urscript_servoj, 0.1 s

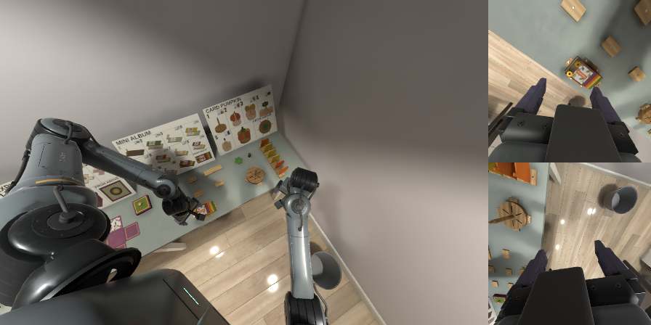R joints 19 -6 -37 89 20 -110 18, 463 5 226, 0 0 -100, 0 -100 0, 94. L joints 36 75 -98 129 -42 -44 -142, 162 311 121, 0 0 -100, 100 6 0, 88. Torso joints 772. Base. Camera 209 38 924, 35 27 -90, 62 -79 0
servoj([0.3381, -0.1126, -0.6403, 1.5611, 0.3411, -1.9172, 0.3178]) # right
rq_move(0) # right
servoj([0.6331, 1.3147, -1.7067, 2.2533, -0.7280, -0.7678, -2.4828]) # left
rq_move(18) # left
set_torso([0.772])
set_base([0.000, 0.000, 0.0000])

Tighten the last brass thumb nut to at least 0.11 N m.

servoj([0.6386, 1.3197, -1.7014, 2.2648, -0.7474, -0.7677, -2.4668]) # left
rq_move(1) # left
